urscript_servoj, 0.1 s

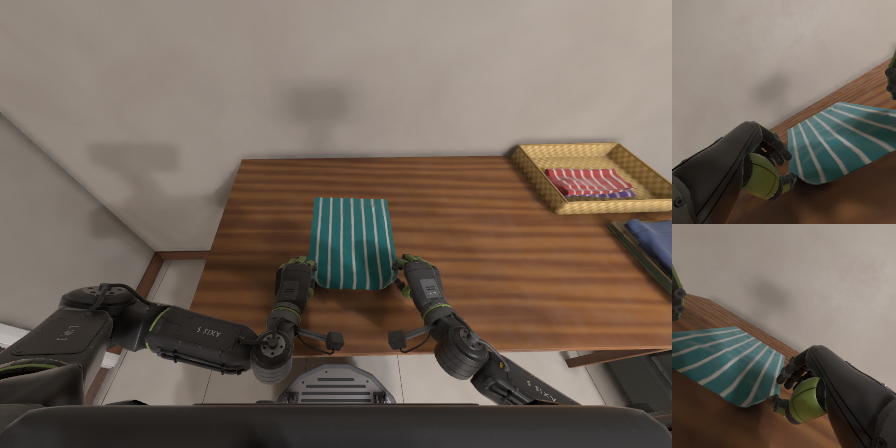R joints -16 45 -37 133 -41 -45 79, 368 -155 803, 54 19 -82, 83 3 56, 18, tips 15 30 125, 21 63 125, 4 63 125, -13 64 122, -28 65 109. L joints 43 36 -106 129 -39 -92 105, 364 60 806, 56 -16 -81, -83 -1 -56, 17, tips 15 -31 124, 21 -63 125, 4 -63 125, -13 -64 122, -28 -65 109. Torso joints 393. Base. Head 0 52. Camera 96 0 1355, 62 0 -79, 0 -100 0
servoj([-0.2732, 0.7895, -0.6477, 2.3136, -0.7159, -0.7941, 1.3831]) # right
rq_move(208) # right
set_thumb([0.015, 0.030, 0.125]) # right
set_index([0.021, 0.063, 0.125]) # right
set_middle([0.004, 0.063, 0.125]) # right
set_ring([-0.013, 0.064, 0.122]) # right
set_little([-0.028, 0.065, 0.109]) # right
servoj([0.7491, 0.6307, -1.8518, 2.2442, -0.6818, -1.6084, 1.8378]) # left
rq_move(210) # left
set_thumb([0.015, -0.031, 0.124]) # left
set_index([0.021, -0.063, 0.125]) # left
set_middle([0.004, -0.063, 0.125]) # left
set_ring([-0.013, -0.064, 0.122]) # left
set_little([-0.028, -0.065, 0.109]) # left
set_torso([0.393])
set_base([0.000, 0.000, 0.0000])
set_head([0.0000, 0.9060])

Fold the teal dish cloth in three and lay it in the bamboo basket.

servoj([-0.2824, 0.8108, -0.6422, 2.3707, -0.6894, -0.8301, 1.3581]) # right
rq_move(207) # right
set_little([-0.027, 0.065, 0.109]) # right
servoj([0.7587, 0.6323, -1.8466, 2.2949, -0.6715, -1.6424, 1.8053]) # left
set_middle([0.004, -0.063, 0.126]) # left
set_ring([-0.012, -0.064, 0.122]) # left
set_base([0.000, 0.000, 0.0001])
set_head([0.0019, 0.9049])
